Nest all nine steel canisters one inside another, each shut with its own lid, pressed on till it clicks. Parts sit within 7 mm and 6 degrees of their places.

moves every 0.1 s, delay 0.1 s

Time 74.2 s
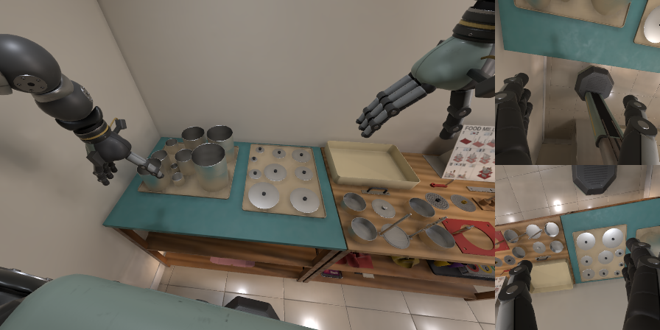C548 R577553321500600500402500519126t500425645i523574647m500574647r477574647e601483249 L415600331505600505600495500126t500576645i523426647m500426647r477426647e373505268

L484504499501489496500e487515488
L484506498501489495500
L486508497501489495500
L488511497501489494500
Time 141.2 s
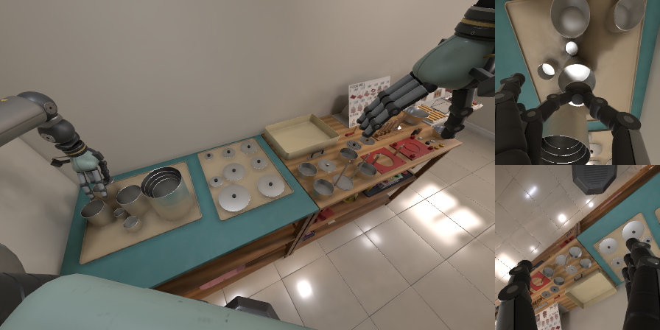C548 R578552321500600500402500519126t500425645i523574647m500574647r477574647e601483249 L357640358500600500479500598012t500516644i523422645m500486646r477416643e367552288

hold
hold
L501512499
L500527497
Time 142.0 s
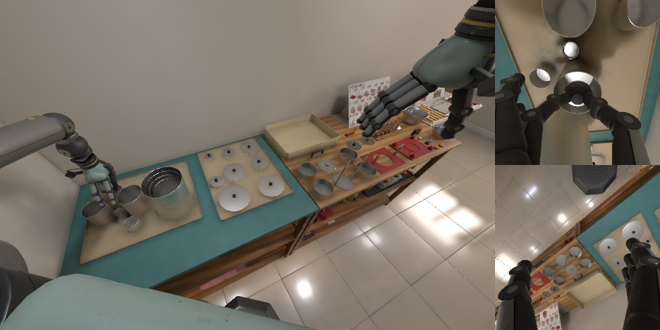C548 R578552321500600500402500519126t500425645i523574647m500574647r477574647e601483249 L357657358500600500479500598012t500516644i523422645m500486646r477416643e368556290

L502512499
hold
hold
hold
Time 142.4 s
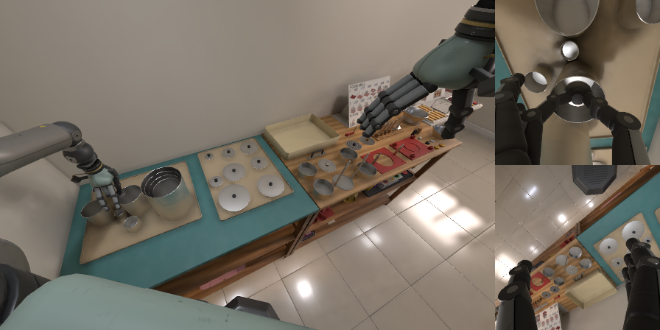C548 R578553321500600500402500519126t500425645i523574647m500574647r477574647e601483248 L357662358500600500479500598012t500516644i523422645m500486646r477416643e369559291

hold
hold
L490497491
L479496483
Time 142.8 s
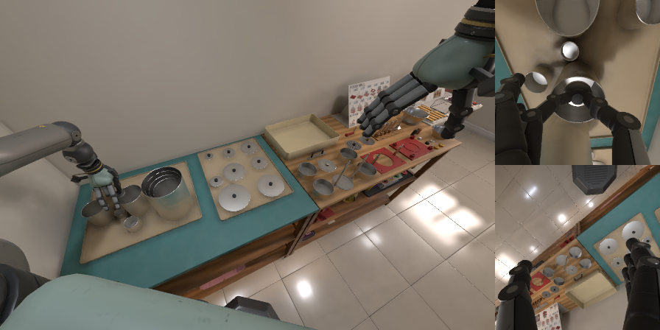C548 R578553321500600500402500519126t500425645i523574647m500574647r477574647e601483249 L357662358500600500479500598012t500516644i523422645m500486646r477416643e369559291

L476497480
L480501483
L488513489
L497525495
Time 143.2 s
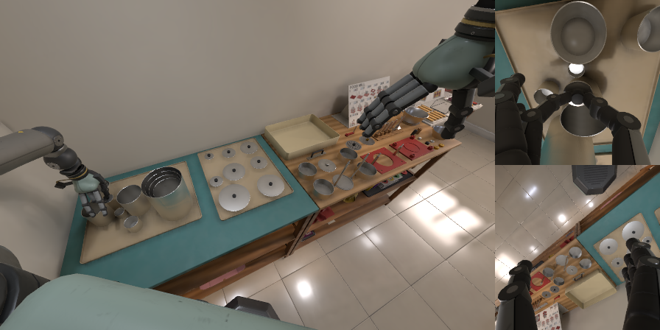C548 R578552321500600500402500519126t500425645i523574647m500574647r477574647e601483249 L347662351500600500479500598012t500516644i523422645m500486646r477416643e366558286

L501535499499500501500
L501540500
L501539499
L501531497
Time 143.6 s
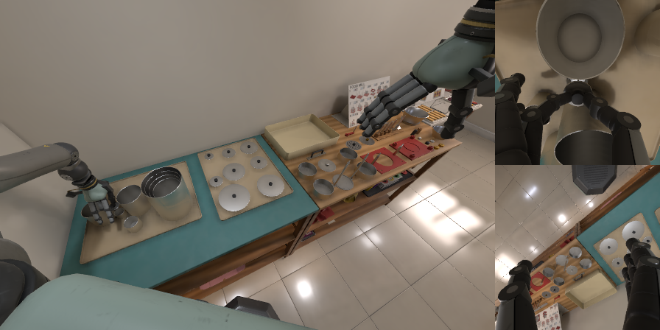C548 R578553321500600500402500519126t500425645i523574647m500574647r477574647e601483249 L347679351500600499479501598012t500516644i523422645m500486646r477416643e369565291

L501521497
L500512497
L501507498
L502507499
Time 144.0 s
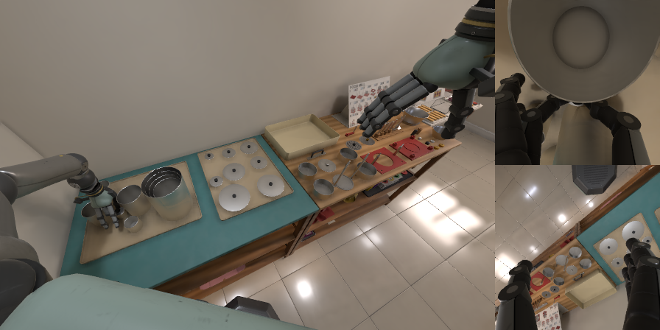C548 R578552321500600500402500519126t500425645i523574647m500574647r477574647e601483249 L347687350500600499479501598012t500516644i523422645m500486646r477416643e373571294

L501508499
L501512499
hold
hold
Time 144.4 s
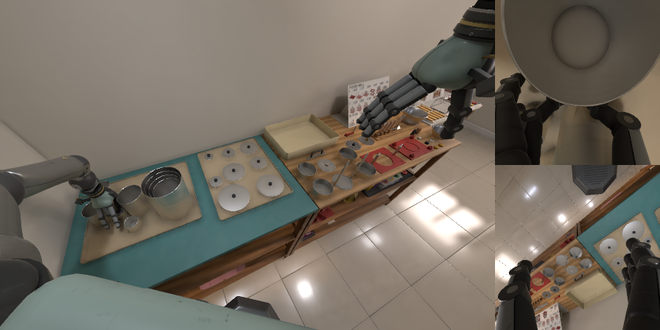C548 R577553322500600500402500519126t500425645i523574647m500574647r477574647e600483250 L345688352499600500478500598012t500516644i523422645m500486646r477416643e372572297

L501512499
hold
L501510498
L501500498
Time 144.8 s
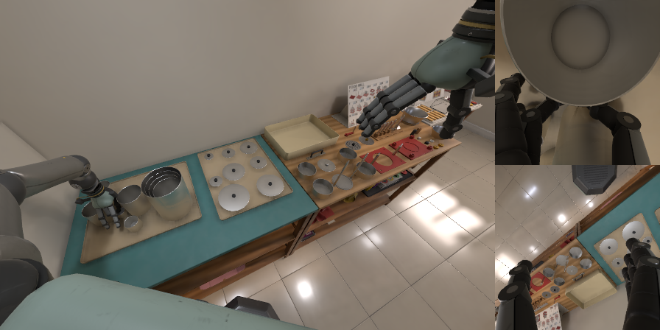C548 R577553322500600500402500519126t500425645i523574647m500574647r477574647e600483251 L345688352499600500478500598012t500516644i523422645m500486646r477416643e373573297

L501487499
L500468500e490477492
L500451498
L502444497
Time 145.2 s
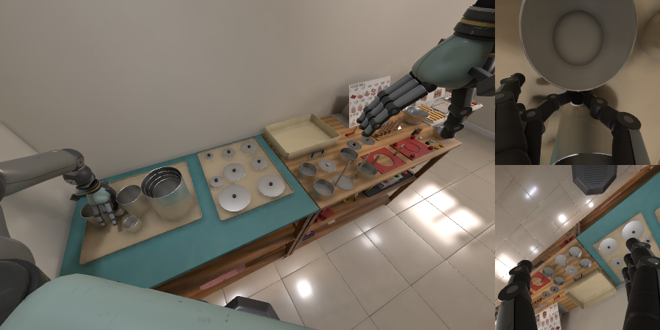C548 R578553321500600499402501519126t500425645i523574647m500574647r477574647e601483248 L347680350499600499479501598012t500516644i523422645m500486646r477416643e371567292

L503444497499500500500
L503452498498502500500
L503464499498504499500
L505480497499508499500
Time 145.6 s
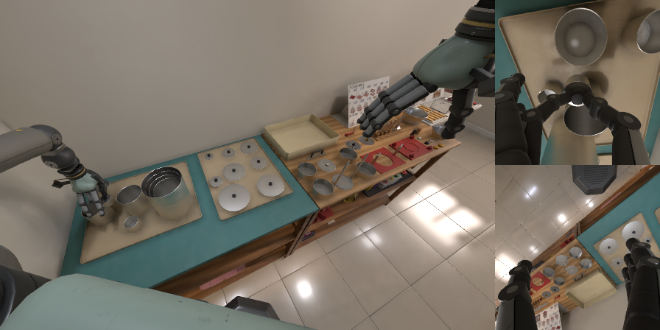C548 R578553321500600500402500519126t500425645i523574647m500574647r477574647e601483249 L347658351500600499481501598012t500516644i523422645m500486646r477416643e365558287

L509491494499513500500
L512496491499517500500
L513497491500518500500
L514498491500518500500
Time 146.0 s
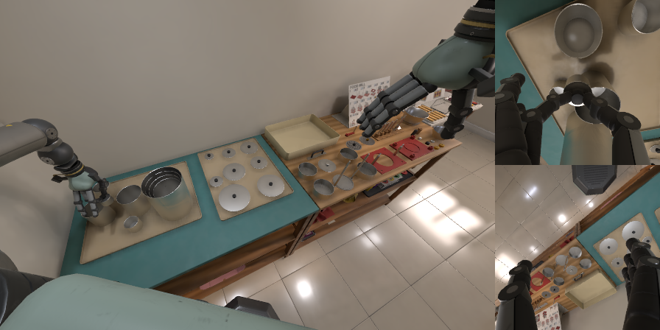C548 R578553321500600500402500519126t500425645i523574647m500574647r477574647e601483249 L351655348500600497502503600012t500516644i523422645m500486646r477416643e364556282

L514499491500518500500
L513499491500518500500
L512499491500519500500
L513499491500519500500
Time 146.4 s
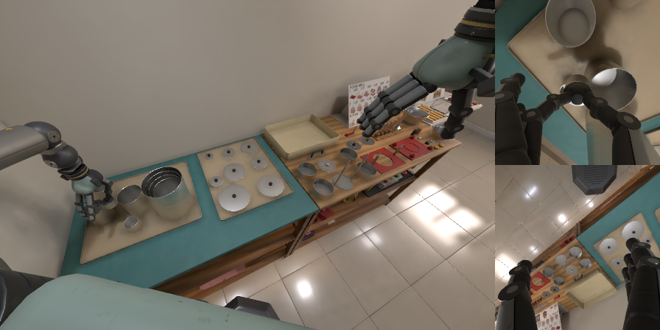C548 R578553321500600500402500519126t500425645i523574647m500574647r477574647e601483249 L356655345499600497529503596012t500516644i523422645m500486646r477416643e362556279

L514499491500518499500
L513498491500518499500
L513498491500518500500
L513499491501518500500
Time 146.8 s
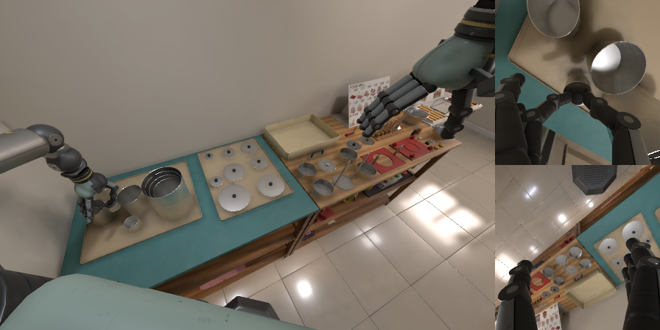C548 R578553321500600500402500519126t500425645i523574647m500574647r477574647e601483249 L362654341499600498556503583012t500516644i523422645m500486646r477416643e361556275

L512501491501516500500
L510505493500513500500
L507510495500509500500
L508520494500507500500
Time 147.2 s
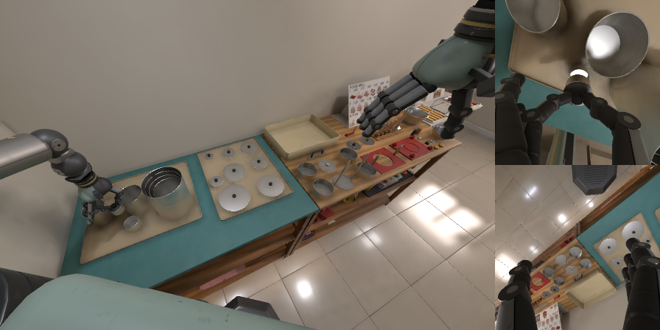C548 R578553321500600500402500519126t500425645i523574647m500574647r477574647e601483249 L366656339498600498572503569012t500516644i523422645m500486646r477416643e359556272

L510529493500506500500
L509531493500504500500
L507526495
L504515496
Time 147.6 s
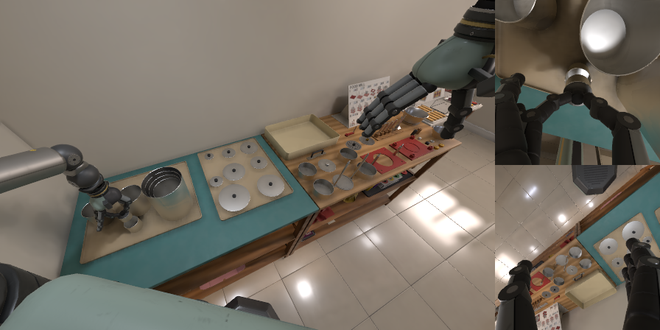C548 R578553321500600500402500519126t500425645i523574647m500574647r477574647e601483249 L369669336498600498578503563012t500516644i523422645m500486646r477416643e360558275

L502504498
hold
L501498498500501500500
L501498499
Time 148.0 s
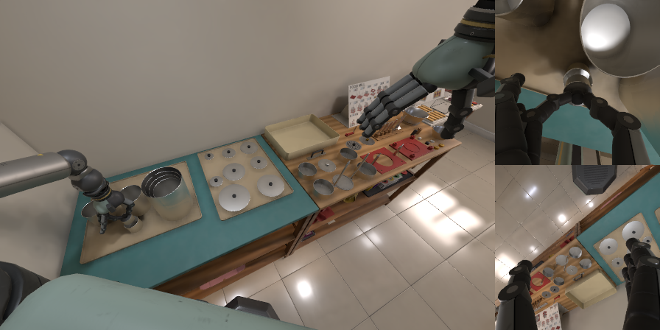C548 R578553321500600500402500519126t500425645i523574647m500574647r477574647e601483249 L370672336498600498578503563012t500516644i523422645m500486646r477416643e361559276

hold
hold
hold
L501507498
L501515498
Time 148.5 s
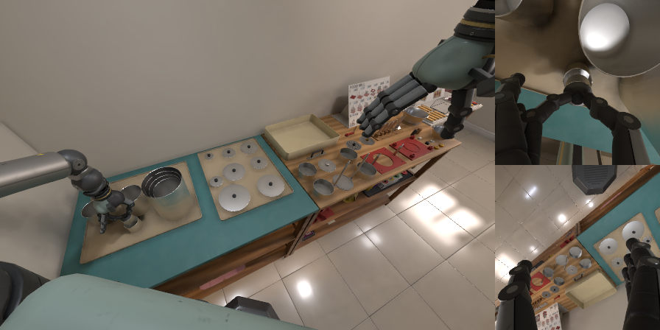C548 R578553321500600500402500519126t500425645i523574647m500574647r477574647e601483249 L370672336498600498578503563012t500516644i523422645m500486646r477416643e361559276

L500522498e505503513
L500526499501500500500e507503516
L501522500e506506512
L501516498e505506509
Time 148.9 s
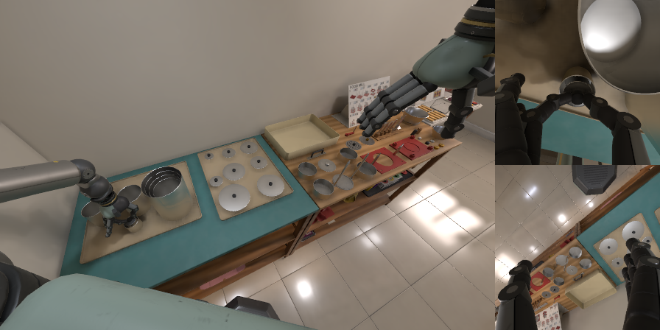C548 R578553321500600500402500519126t500425645i523574647m500574647r477574647e601483249 L370682336498600498578503562012t500516644i523422645m500486646r477416643e363560281

L501508498
hold
hold
hold
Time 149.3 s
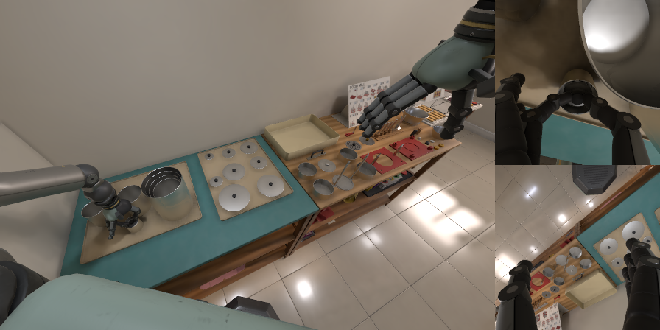C548 R578553321500600500402500519126t500425645i523574647m500574647r477574647e601483249 L370686336498600499578503562012t500516644i523422645m500486646r477416643e364562283

hold
hold
Lt500486494m500521490r500498499
Lt500501500m500501500r500499500
Lm500499500
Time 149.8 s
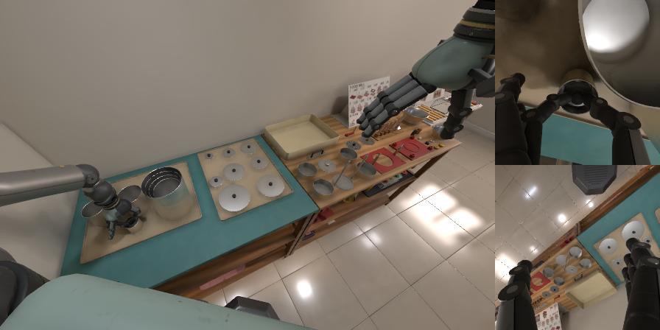C548 R578553321500600500402500519126t500425645i523574647m500574647r477574647e601483249 L370686336498600499578503562012t500516644i523422645m500486646r477416643e364562283

Lt500501500
Lt500501500m500499500r500501500
Lt500502500i500498499m500499500r500499500
Lt500505500i500495498m500495500r500496498
hold
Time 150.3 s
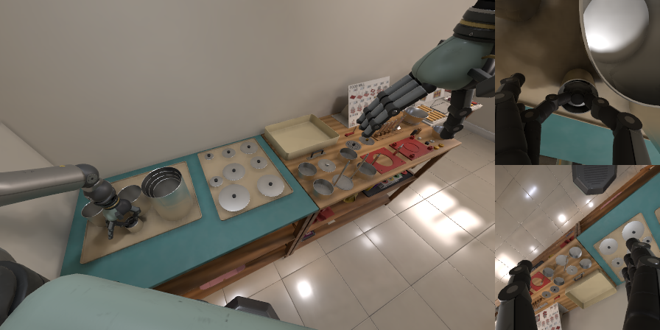C548 R578553321500600500402500519126t500425645i523574647m500574647r477574647e601483249 L370686336498600499578503563015t500517644i523422645m500485646r477416643e364562283

Lt500506501m500494501
Lt500506501m500493501
L501492499t500506502m500493502
L501476500t500507502m500492502
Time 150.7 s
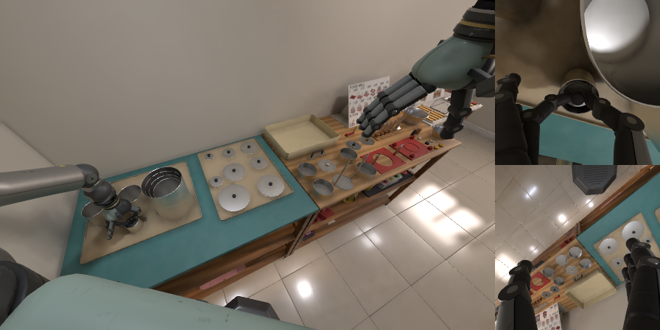C548 R578553321500600500402500519126t500425645i523574647m500574647r477574647e601483249 L370686336498600499578503563017t500518643i523418643m500484645r477413641e364562283

L501461500501500499500t500504501i500498498m500496501r500497498
L501452499t500499500i500489493m500501500r500493495
L500458505501500500500t500501500i500487491m500501500r500488491
L500471516502501501500t500501500i500486490r500490493
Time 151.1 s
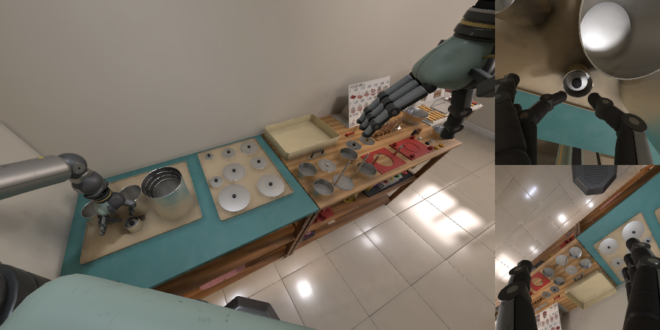C548 R578553321500600500402500519126t500425645i523574647m500574647r477574647e601483249 L370671336499600500578501563029t500524645i523414641m500477646r477411640e360558274

L500483530504502503500t500501500i500490493m500499500r500494496
L500492544506503504500i500493495r500496496
L502497551507504505500i500496497r500495496
L505499551508504506500r500496497e516499533
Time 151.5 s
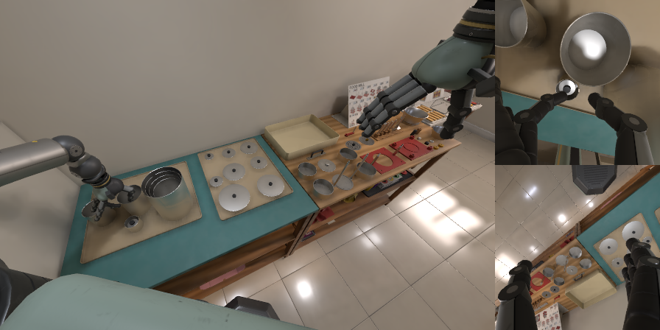C548 R578553322500600500402500519126t500425645i523574647m500574647r477574647e601483250 L369663349495600506580500560029t500524645i523399631m500478646r477403634e362557280

L509499547508503506500r500493494e518499531
L510498542508503505500r500496497e517502527
L510499533507503504500e515501523
L508499522505502503500e512500518
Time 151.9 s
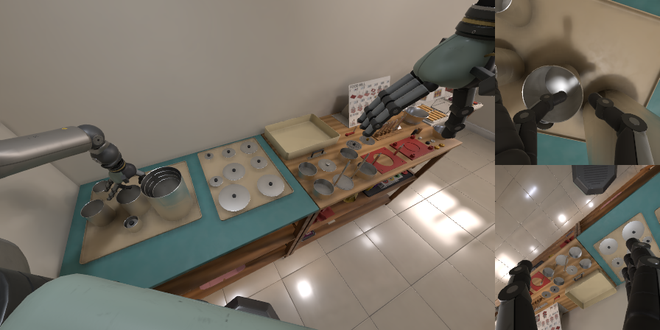C548 R578552321500600500402500519126t500425645i523574647m500574647r477574647e601482248 L372662370488598517583500556029t500524645i523398630m500477646r477398630e369557293

L510499522505501503500e512502516
L515501529506502504500
L522501537507503504500
L526501541508503505500
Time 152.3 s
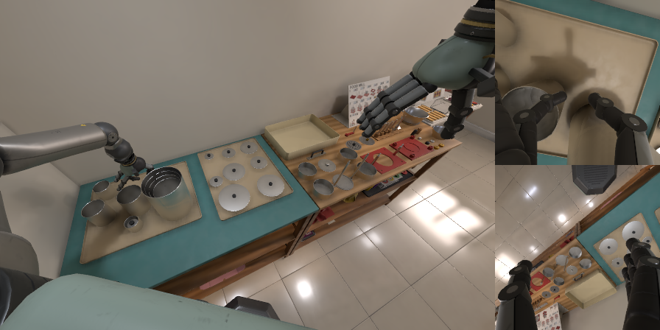C548 R578553321500600500402500519126t500425645i523574647m500574647r477574647e601483249 L377663383484595525585500553029t500524645i523398629m500477646r477398629e375558301

L529502542509504505500
L531502539509504505500
L526500530507503504500
L519499520505502503500
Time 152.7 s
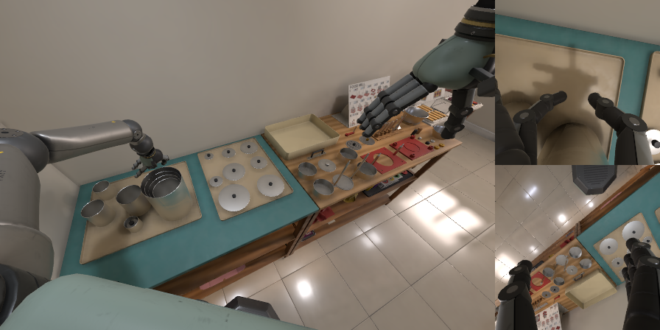C548 R578553321500600500402500519126t500425645i523574647m500574647r477574647e601483248 L388664401479590537587500549029t500524645i523398629m500477646r477398629e386561311

L517499516504501502500
L522501519503501501500
L525501521503501501500
L525500520
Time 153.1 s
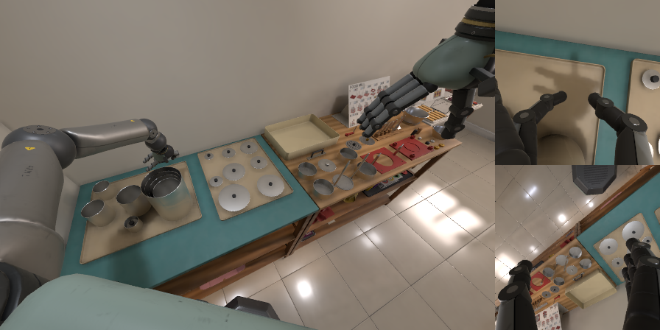C548 R577552321500600500402500519126t500425645i523574647m500574647r477574647e601483249 L397665411477587543588500547029t500524645i523398629m500477646r477398629e395564317

L519499514
hold
L501498499
hold
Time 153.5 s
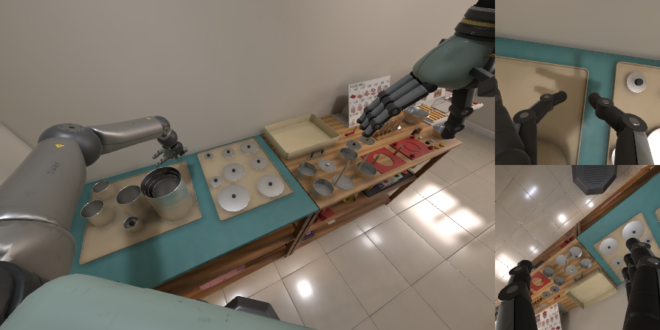C548 R577553321500600500402500519126t500425645i523574647m500574647r477574647e600482248 L404665417477587544589500546029t500524645i523398629m500477646r477398629e402566321

hold
hold
hold
L501500498
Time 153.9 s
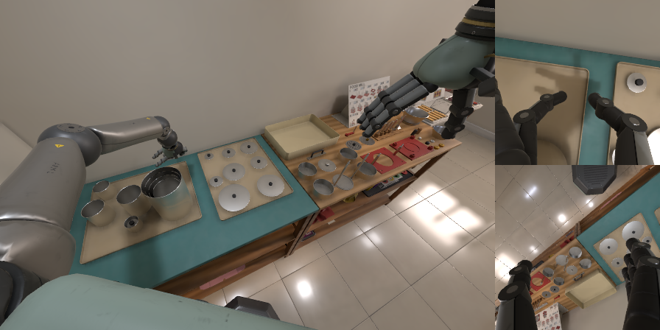C548 R577552321500600500402500519126t500425645i523574647m500574647r477574647e601483248 L404665418477586545589500546029t500524645i523398629m500477646r477398629e403566322

L500499498
hold
hold
hold
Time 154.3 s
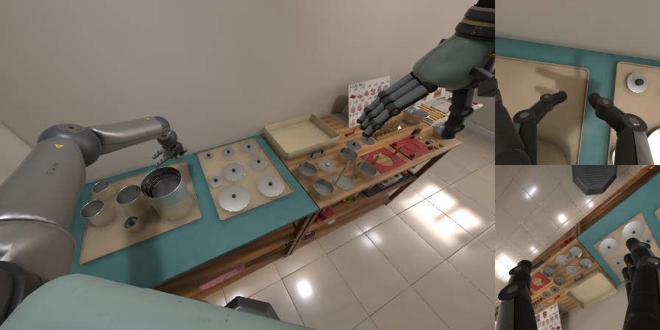C548 R577553321500600500402500519126t500425645i523574647m500574647r477574647e601483248 L404665418477586545589500546029t500524645i523398629m500477646r477398629e403566321

hold
B507500493
B519500481
B530500469
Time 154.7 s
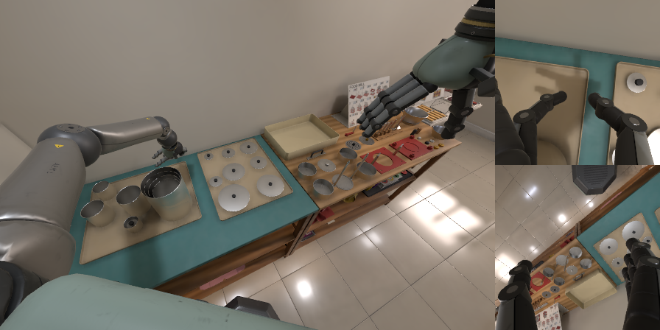C548 R578552321500600500402500519126t500425645i523574647m500574647r477574647e601483249 L404665418477586545589499546029t500524645i523398629m500477646r477398629e403566322

B535499464
B535499464
B530499470
B519500481
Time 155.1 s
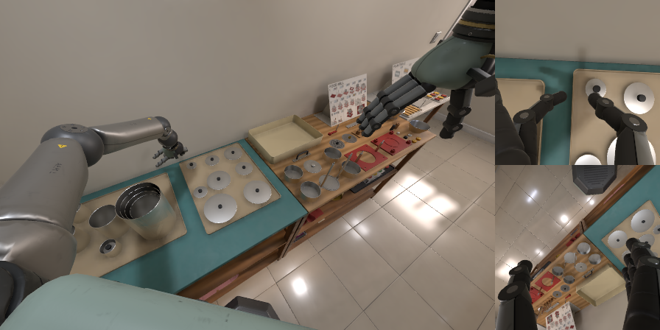C548 R578553322500600499402500519126t500425645i523574647m500574647r477574647e601483248 L405666418477587544589500546029t500524645i523398629m500477646r477398629e404566321

hold
hold
hold
hold
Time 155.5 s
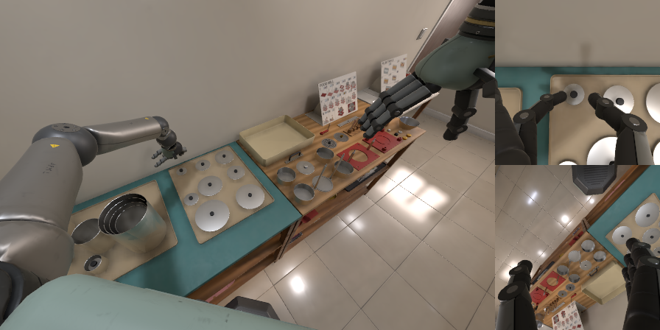C548 R577552319500600500402500519126t500425645i523574647m500574647r477574647e601482246 L403664416477586545589500546029t500524645i523398629m500477646r477398629e401565320

hold
hold
hold
hold
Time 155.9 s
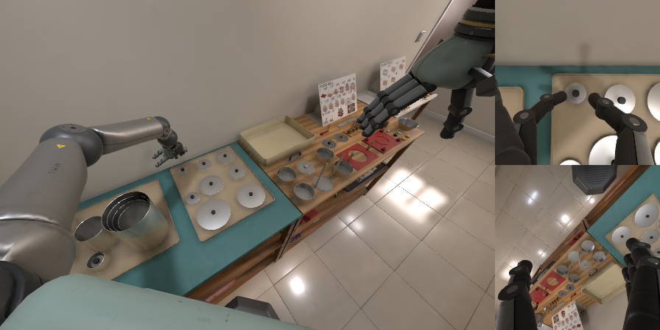C548 R578553321500600500402500519126t500425645i523574647m500574647r477574647e601483249 L404665418477587544589500546029t500524645i523398629m500477646r477398629e403566322

hold
hold
R500501498 L500500498
R501508502e498508505 L501508500e506510503
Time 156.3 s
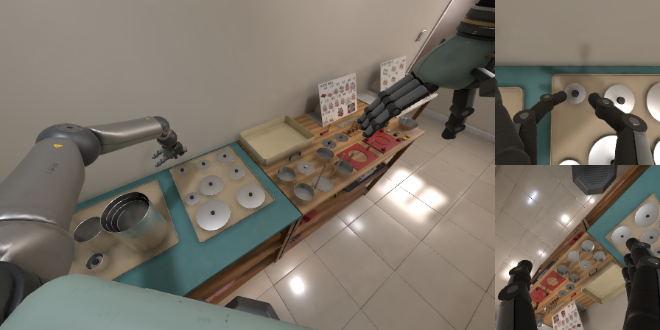C548 R577552321500600500402500519126t500425645i523574647m500574647r477574647e601483248 L404665418477586545589500546029t500524645i523398629m500477646r477398629e402566322

R502517502e498516504 L502516501e505518502
R502522500e499521503 L501521500e504523502
R501522498e500522503 L500520499e503523501
R500519496e499521503 L500518497e503522501
